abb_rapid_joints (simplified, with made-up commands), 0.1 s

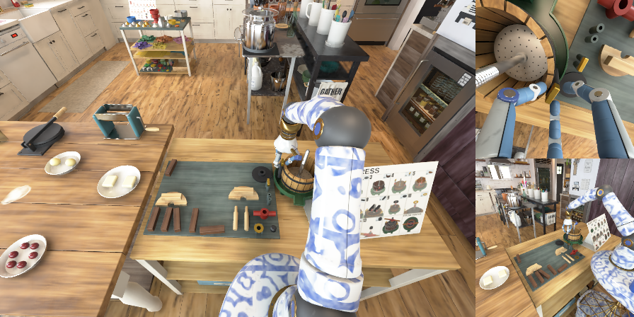R joints 9 44 10 82 -9 55 -77, 604 -25 143, 0 0 -100, 16 99 0, 31, tips 0 -24 147, 20 12 146, -20 12 147. Torso joints 572. Base. Camera 19 153 796, 68 1 -74, 2 -100 0
MoveAbsJ [9.2,44.0,10.3,81.6,-9.0,54.9,-77.1], v10, fine, tool0;
g_MoveTo 30.7;
Set_thumb [0.0,-23.7,146.7];
Set_index [20.3,11.6,146.0];
Set_middle [-19.8,11.7,146.8];
Set_torso [572.3];
Set_base [0.0,0.0,0.0];

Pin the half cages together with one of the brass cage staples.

MoveAbsJ [9.2,43.2,10.5,80.9,-8.8,56.4,-77.3], v50, fine, tool0;
g_MoveTo 30.2;
Set_thumb [0.0,-22.8,146.8];
Set_index [20.3,11.4,146.1];
Set_middle [-19.7,11.2,146.0];
Set_base [-0.1,0.1,0.0];
